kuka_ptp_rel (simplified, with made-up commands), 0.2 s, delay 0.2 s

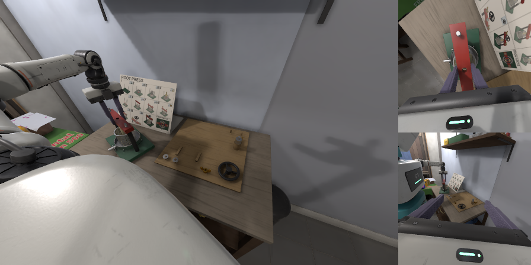R joints 20 51 30 104 -50 97 -35, 376 -294 410, 22 96 -19, 97 -23 -6, 128. L joints 64 107 -68 78 -82 89 62, 247 700 175, 1 0 -100, 100 0 1, 38. Torso joints 375. Base. Head 43 41. Camera 132 58 551, 55 51 -66, 68 -73 0

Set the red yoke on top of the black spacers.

L: PTP_REL {A1 -0.03, A2 -0.07, A3 -0.02, A4 0.00, A5 -0.04, A6 -0.08, A7 0.06}
L: GRIP(0.3)
